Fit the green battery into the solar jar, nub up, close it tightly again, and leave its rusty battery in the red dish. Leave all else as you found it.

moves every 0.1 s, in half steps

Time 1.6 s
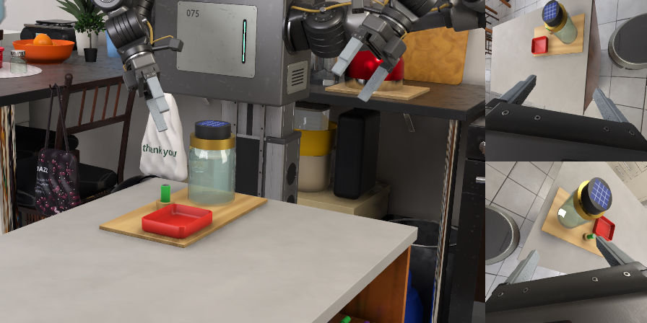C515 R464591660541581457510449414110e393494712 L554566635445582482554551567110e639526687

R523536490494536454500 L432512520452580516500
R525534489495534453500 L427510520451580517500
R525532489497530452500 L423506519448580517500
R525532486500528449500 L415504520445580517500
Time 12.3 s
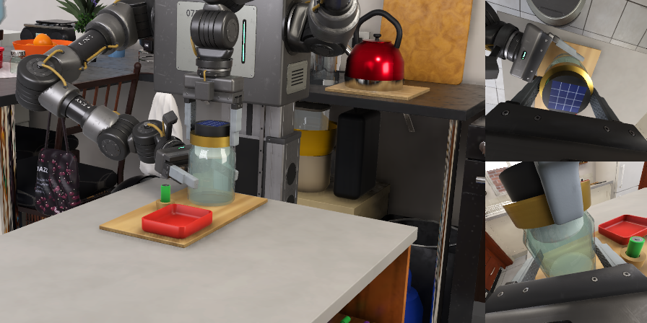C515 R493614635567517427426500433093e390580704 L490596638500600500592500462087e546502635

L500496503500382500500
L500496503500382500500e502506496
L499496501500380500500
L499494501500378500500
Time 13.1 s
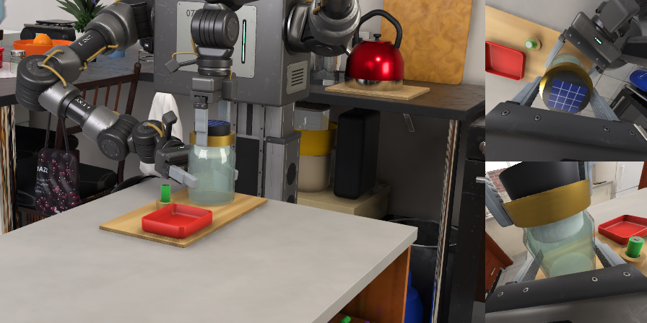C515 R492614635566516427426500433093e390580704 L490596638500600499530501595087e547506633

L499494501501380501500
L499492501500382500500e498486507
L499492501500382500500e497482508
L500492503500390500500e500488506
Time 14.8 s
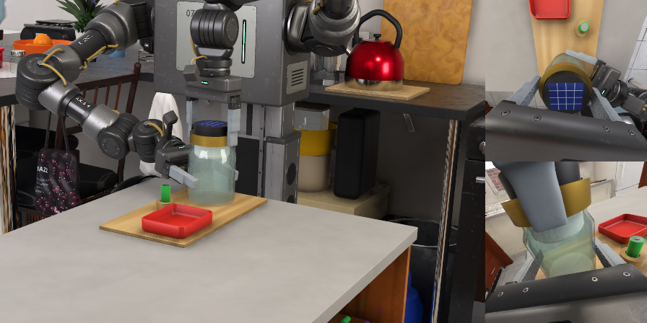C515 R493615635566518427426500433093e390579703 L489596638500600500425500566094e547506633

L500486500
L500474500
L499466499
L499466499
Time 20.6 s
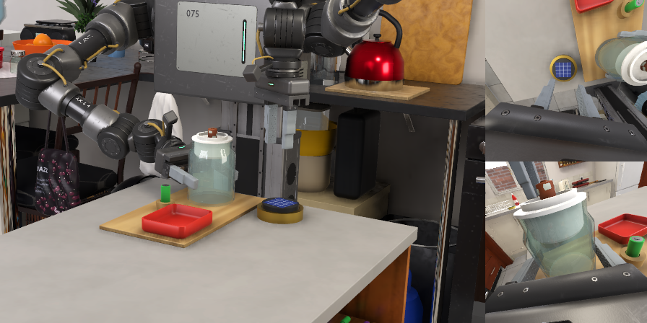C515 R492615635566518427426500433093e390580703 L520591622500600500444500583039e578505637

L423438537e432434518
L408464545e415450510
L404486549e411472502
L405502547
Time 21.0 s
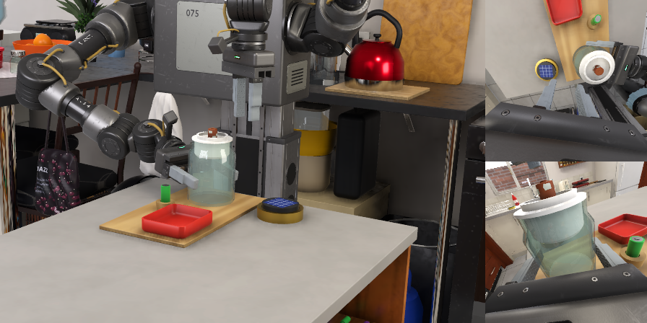C515 R493615635566518427426500433093e390579703 L506582630500600500444500583038e562495639

L413510543
L437526532
L464542519
L485546508
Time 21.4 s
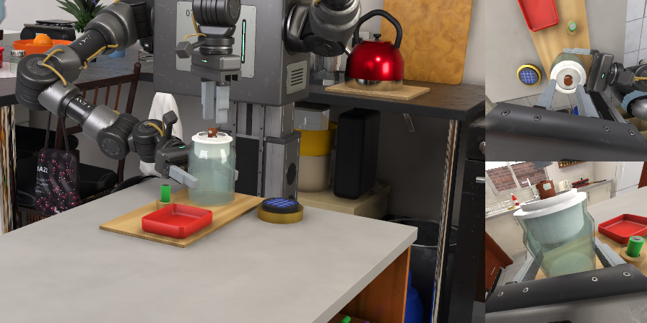C515 R492615635566518427426500433093e390580703 L490587638501600500444500583038e549497638

L497538503
L500520500
hold
hold
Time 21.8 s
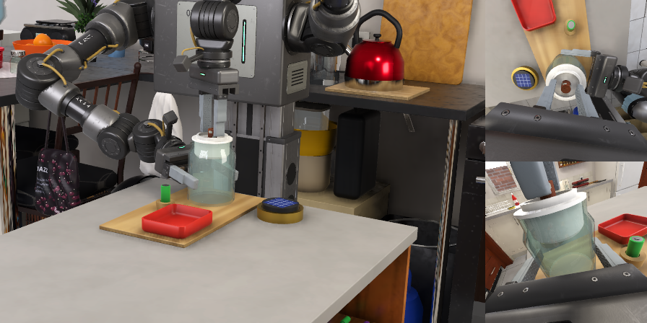C515 R493615635566518427426500433093e390579703 L489592638500600500444500583038e547500636

L500500500500500500471
hold
hold
hold
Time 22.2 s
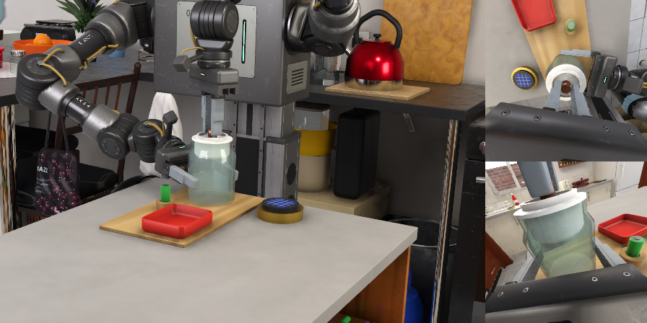C515 R493615635566518427426500433093e390579703 L489592638500600500444500583017e547500636

hold
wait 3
L500484500
L500466500
L500442497
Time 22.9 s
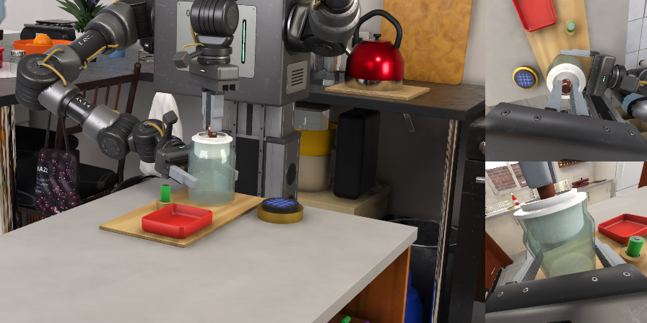C515 R492615635566518427426500433093e390579703 L489589638500600500444500583016e548499637

L498432489
L485446454
L476468417
L469490391
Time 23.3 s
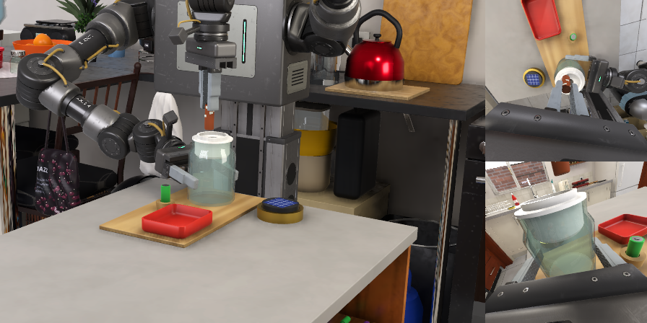C515 R493614635566517427426500433093e390580703 L487578630500600501444500583016e547494639

L467502382
L466516385e432522496
L469532391e428532495
L475560409
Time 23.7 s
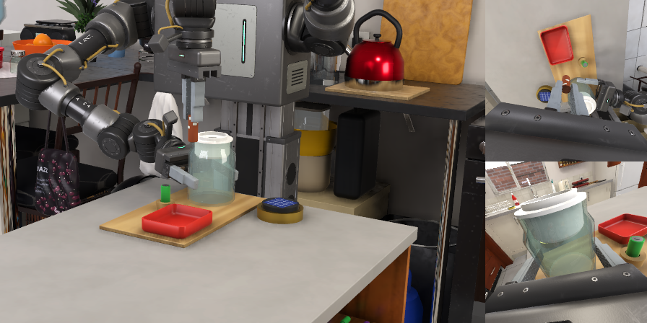C515 R493615635566518427426500433093e390580703 L481581607500600501444499583016e533499638

L481588431
L489608458
L497608481
L499584496e506562476
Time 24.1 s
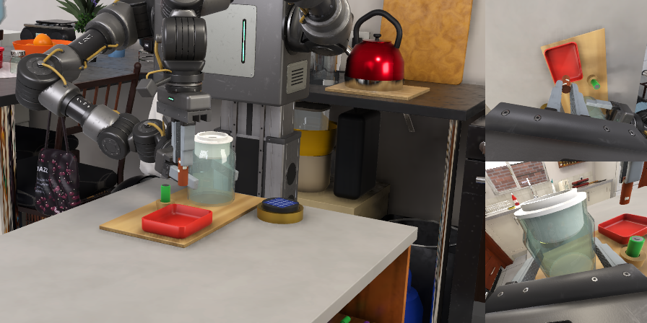C515 R493615635566518427426500433093e390579703 L478600597501600501444500583016e526513634

L500554500
L500526500
L499510501
hold
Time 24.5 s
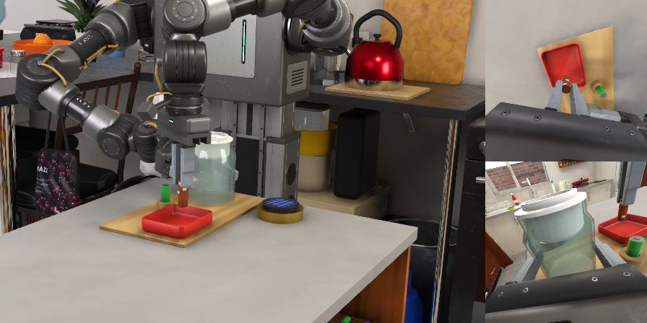C515 R493615635566518427426500433093e390580703 L478607597500600500444500583016e527518631

hold
hold
L500510500
L500520500
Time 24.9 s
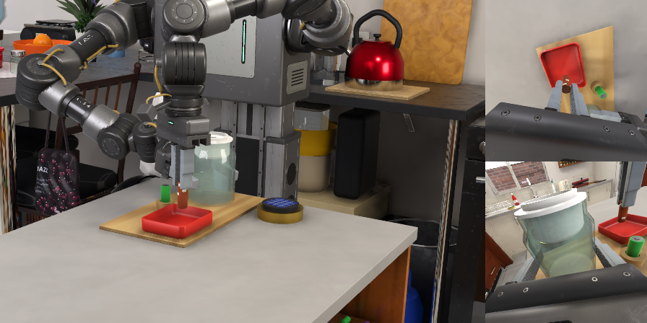C515 R493615635566518427426500433093e390580703 L478608597500600500444500583016e527519631

L500530500
L500532500
L500530500
L500522500
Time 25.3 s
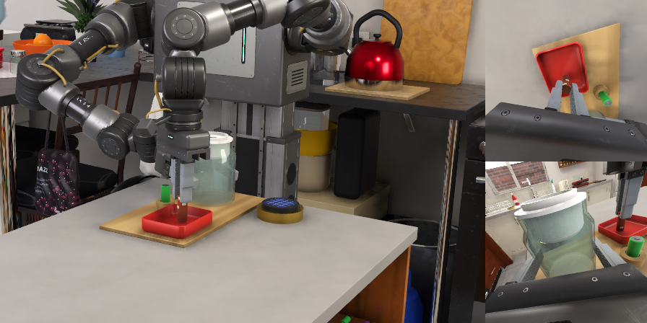C515 R493615635566518427426500433093e390580703 L478614597500600500444500583016e527523630

L500512500
hold
hold
L500502500500500500522
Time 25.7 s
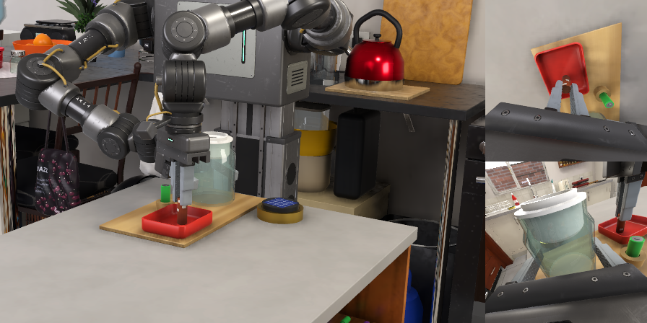C515 R493615635566518427426500433093e390580703 L478615597500600500444500583016e527524630

hold
hold
hold
L500496500
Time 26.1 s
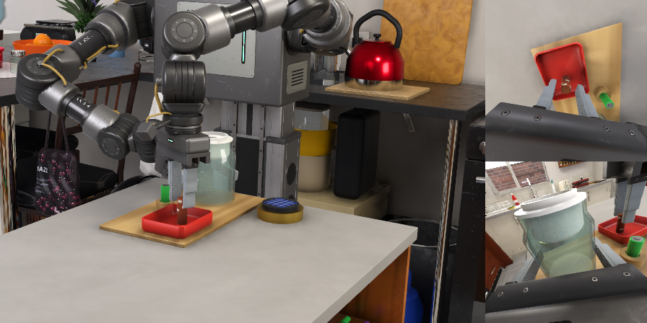C515 R493615635566518427426500433093e390580703 L478615597500600500444500583038e527524630

L500488500
L500476503
L493466519
L484460539
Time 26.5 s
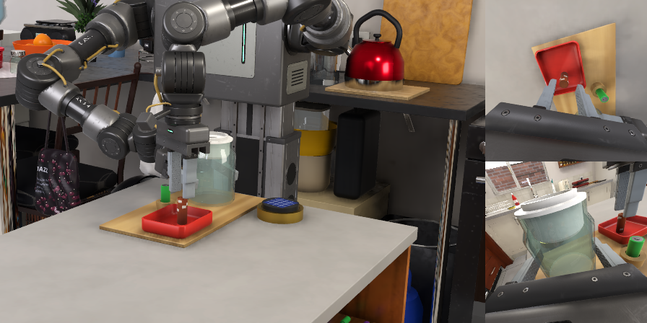C515 R493615635566518427426500433093e390580703 L477610600500600500444500583038e527522630

L471472564
L463488582e494480508
L461500586
L466506576
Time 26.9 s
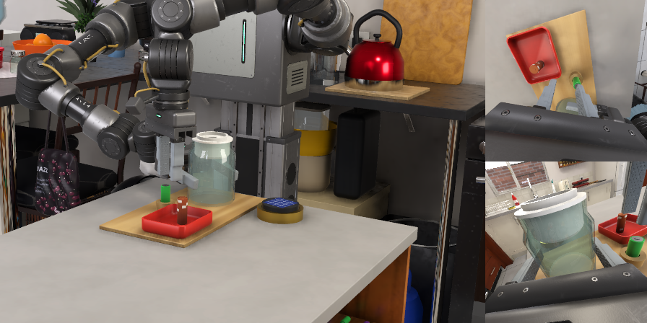C515 R493615635566518427426500433093e390580703 L470608615500600500444500583038e526517632

L479514548
L490520522
L498516504
hold
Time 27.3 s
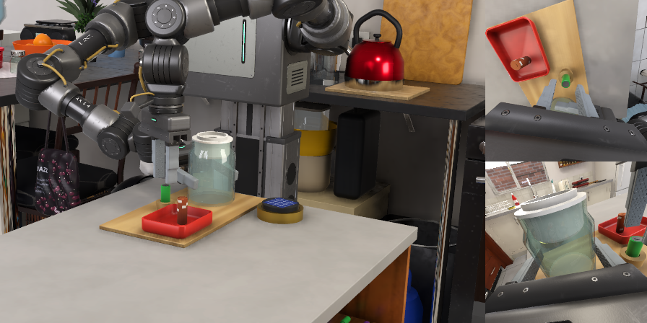C515 R493615635566518427426500433093e390579703 L468611620500600500444500583038e524519632

L500500500
hold
hold
L500510500
L501520501
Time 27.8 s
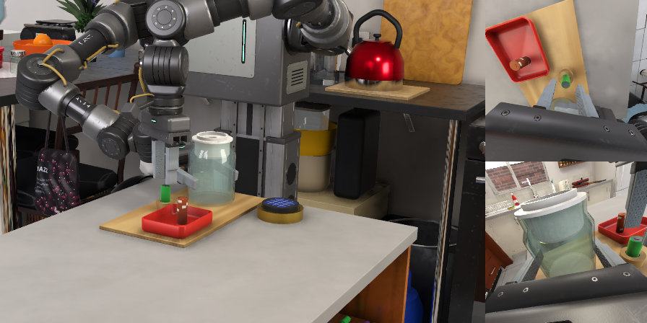C515 R493615635566518427426500433093e390579703 L468612620500600500444500583038e524520632

L503526500
L503524500
L500514500
L500506500
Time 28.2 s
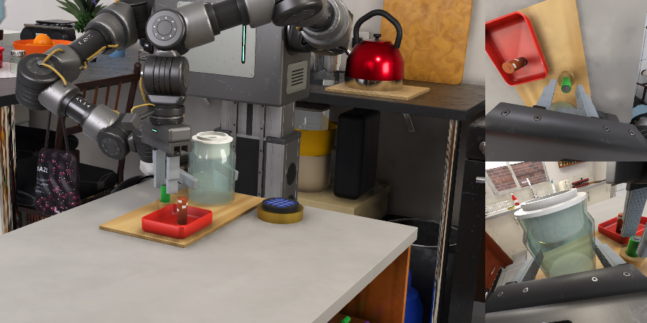C515 R492615635566518427426500433093e390579703 L469616620500600500444500583038e524523631

hold
L500500500500500500470
hold
hold
hold
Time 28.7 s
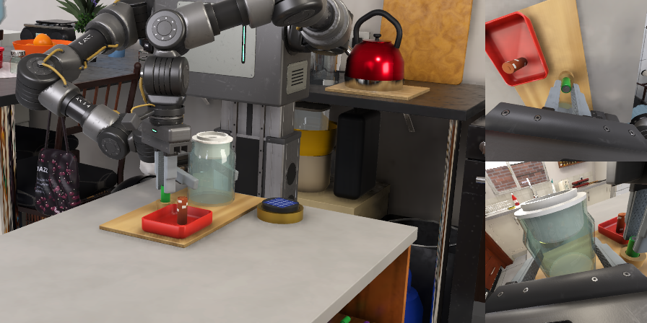C515 R492615635566518427426500433093e390579703 L469616620500600500444500583017e524523631

hold
hold
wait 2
L500488500
L500474500
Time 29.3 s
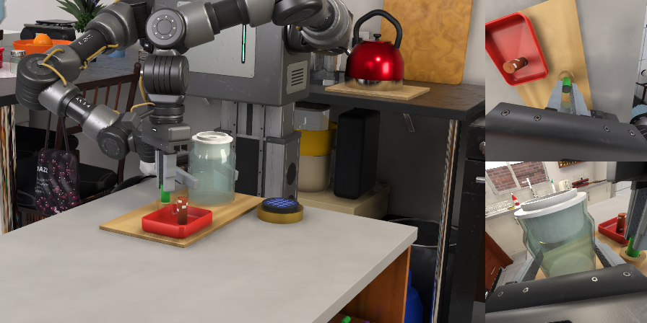C515 R492615635566518427426500433093e390579703 L468615620500600500444500583016e524523631

L500450500
L500432500e506452513
L500412500e507438520
L501402501e507434523
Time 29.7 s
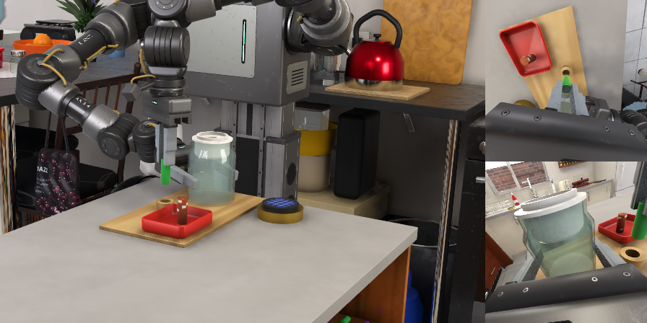C515 R492615635566518427426500433093e390579703 L469600620500600500444500583016e526514633

L503394503e508426530
L507394507e511420536
L526408523e531428531
L545424541e556442520
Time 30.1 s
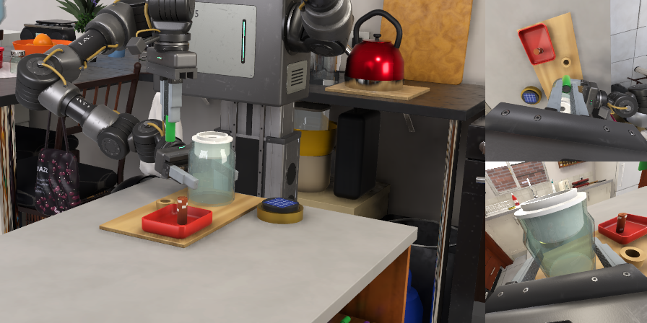C515 R492615635566517427426500433093e390580703 L472581623500600500444500583016e529499639

L565454554e576452513
L575480562e580460511
L573500563e578476506
L562510557e564492499
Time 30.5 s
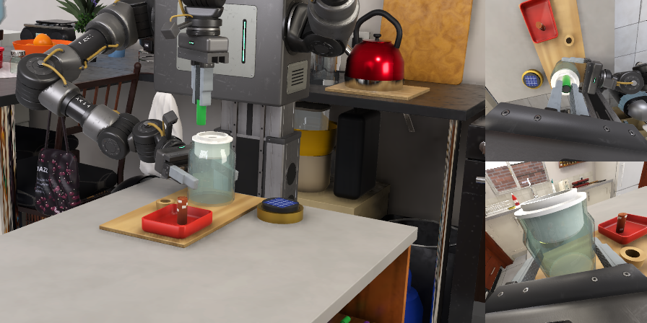C515 R492615635566518427426500433093e390579703 L486577635500600499444500583016e544491642

L539520535
L518526517
L504520504
hold
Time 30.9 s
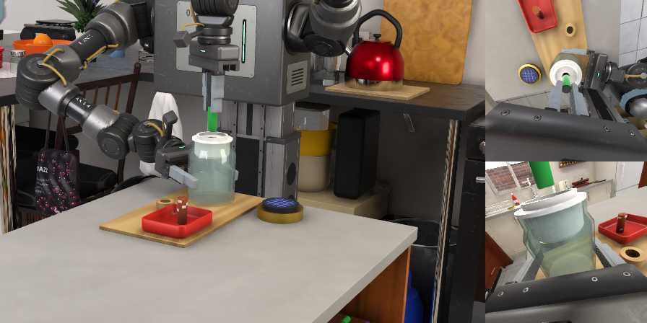C515 R492615635566518427426500433093e390579703 L489581638500600500444500583016e549493640

hold
hold
hold
L501508501
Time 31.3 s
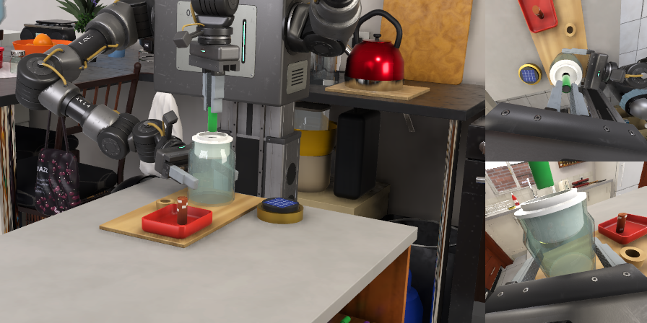C515 R492615635566518427426500433093e390579703 L489581638500600500444500583016e549493640

L501516501
L501522501
L500524500
L500530500
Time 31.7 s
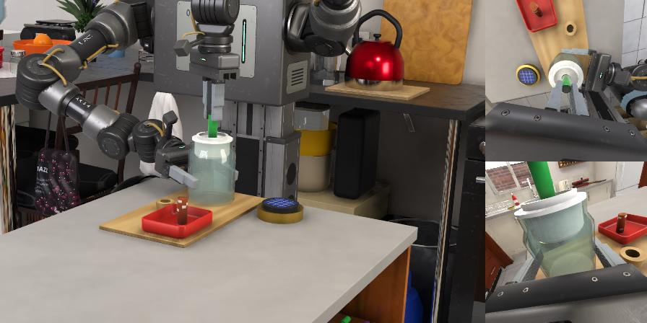C515 R492615635566518427426500433093e390579703 L490585638500600500444500583016e549495639

L500534500
L500534500
L500528500
L500518500
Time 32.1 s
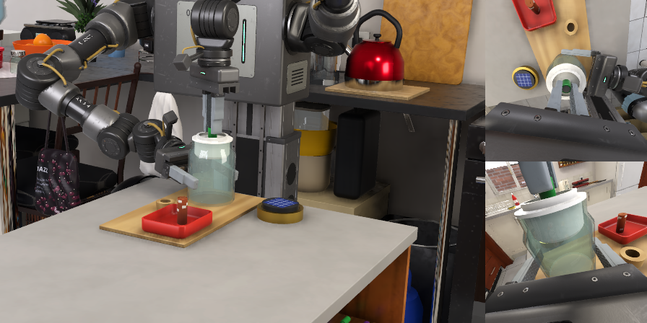C515 R492615635566518427426500433093e390579703 L490592638500600500444500583016e547499636

hold
hold
L500502500500500500514
hold
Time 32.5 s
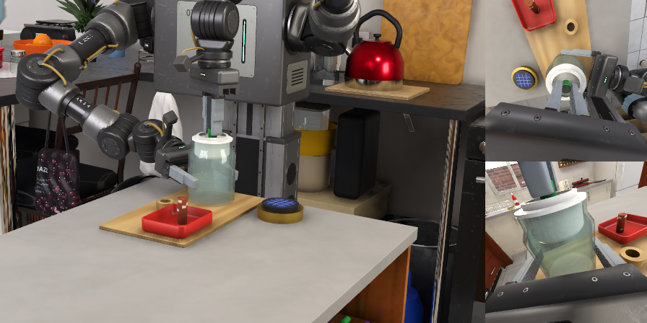C515 R492615635566518427426500433093e390579703 L490592638500600500444500583023e547500636

hold
hold
L500496500
L500484500
L504470499500500500540
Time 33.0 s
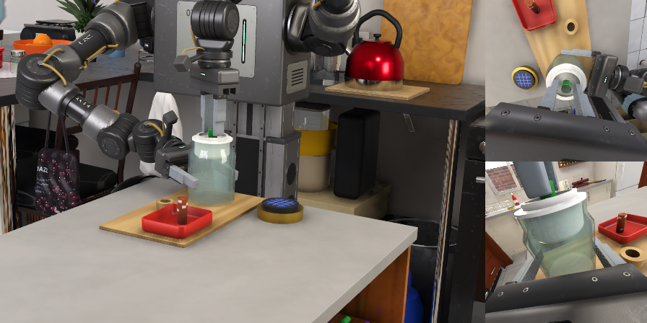C515 R492615635566518427426500433093e390579703 L490591638500600500444500583030e548499636

L528462486500500500540e537474515
L558462472500500500540e564478515
L587476457500498500533e589492509
L602496449e598508504
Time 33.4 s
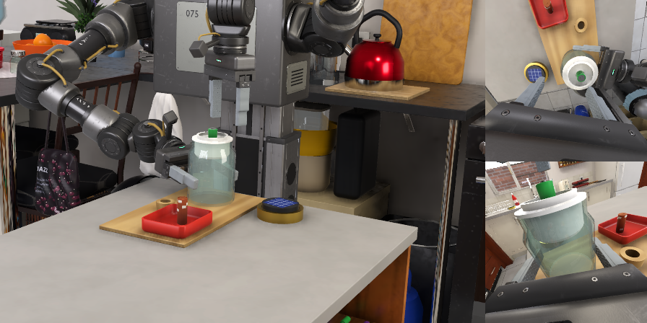C515 R492615635566518427426500433093e390580703 L497585634500600500444500583080e559496638

L605520446500500500500e594524499
L598540450e585536496
L580568460e562550488
L557592470e538560479
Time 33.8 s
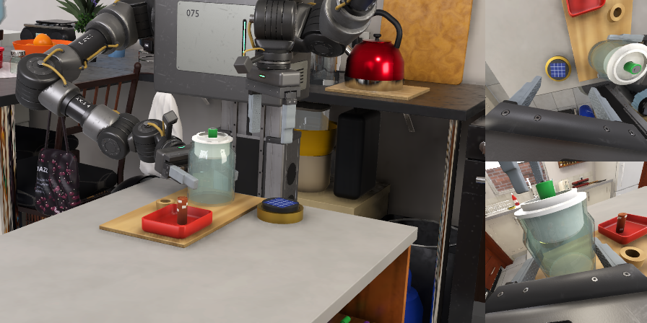C515 R492615635566518427426500433093e389579704 L519592623499600500444499583092e576503638

L532608482
L515606492e504580469
L503582500e499568474
L500554500
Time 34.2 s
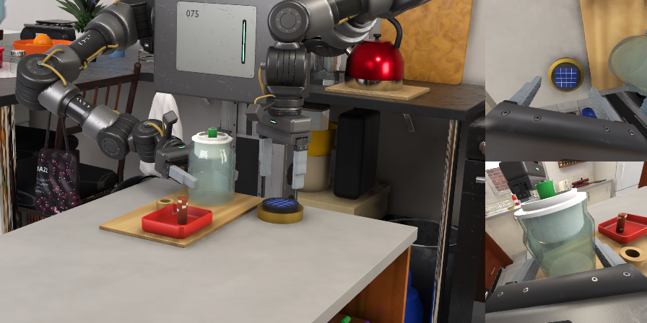C515 R492615635566518427426500433093e390580703 L523612621500600501444500583092e578517632

L499524501
hold
L499500501
hold
hold
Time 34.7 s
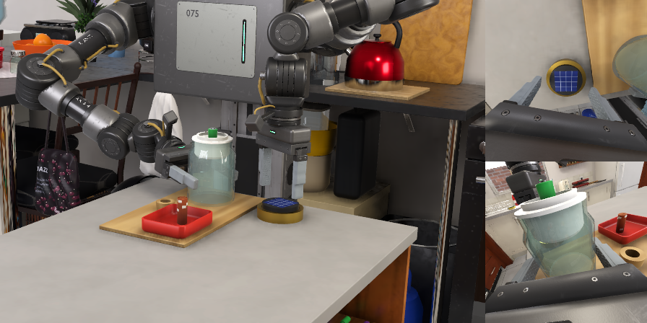C515 R492615635566518427426500433093e390579703 L523615621500600500444500583092e577519631

L500500500
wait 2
L501514501
L501530501
L501538501
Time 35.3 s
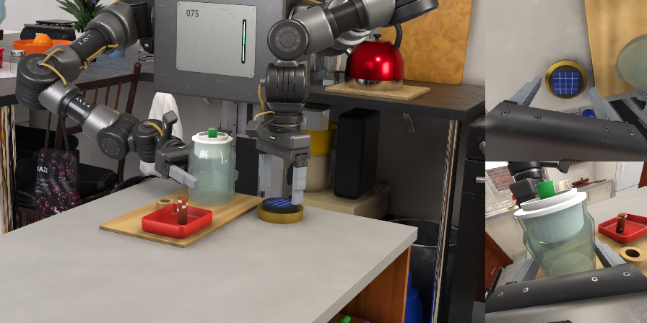C515 R492615635566518427426500433093e390580703 L523619621500600500444500583092e577521630

L500534500
L500522500
hold
hold
L500500500500500500468
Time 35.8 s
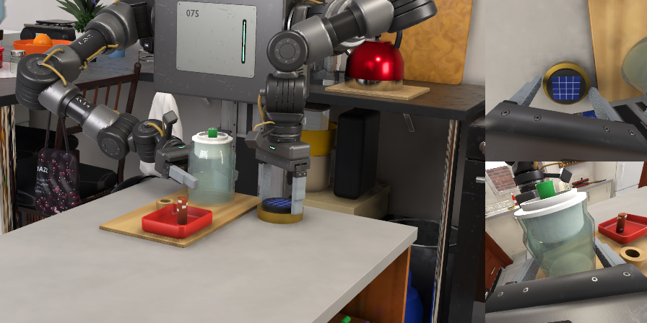C515 R492615635566518427426500433093e390580703 L523623621500600500444500583092e576524629

hold
hold
hold
hold
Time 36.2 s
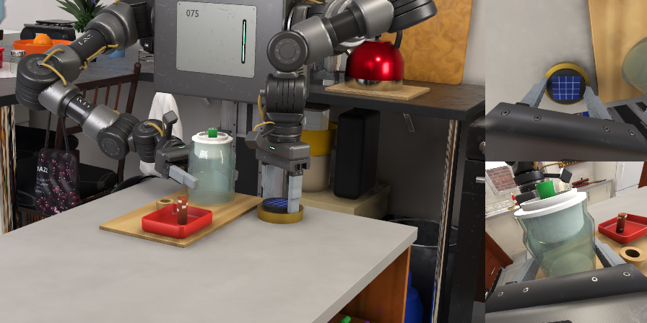C515 R492615635566518427426500433093e390580703 L523623621500600500444500583069e576524629

hold
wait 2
L500486500
L500470500
L500452500
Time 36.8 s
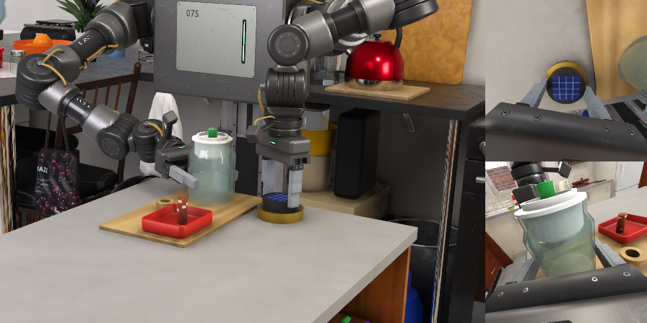C515 R492615635566518427426500433093e390580703 L523619621500600500444500583069e577523630

L500436500
L499414501
L499396501
L500386500
